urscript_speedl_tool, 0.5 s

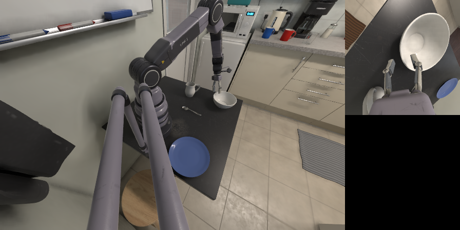R 309 485 663, 16 94 -30, 46 -34 -82, 41. Camera 565, 0 75 67, 100 0 0

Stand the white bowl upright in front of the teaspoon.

speedl(in_tool([0.000, -0.001, 0.039, 0.00, 0.00, 0.00]), a=5)
rq_move(141)
